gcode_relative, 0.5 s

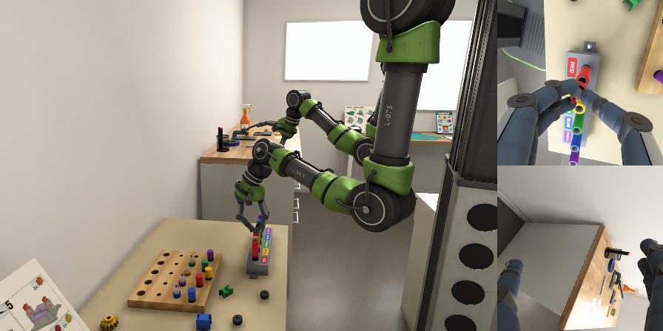R 569 -374 320, 80 -25 -55, 52 -16 84, 126, tips 0 -75 146, 12 74 147, -12 74 147. L 426 83 147, -13 -4 -99, 94 30 -14, 2, tips 0 9 145, 12 -10 147, -12 -11 146. Base. Camera 73 888 594, 40 -87 -28, -91 -42 0

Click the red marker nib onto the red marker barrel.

T2 G91 G1 X2.8 Y0.6 Z-16.0 A0.8 B2.3 C0.0 S0.0
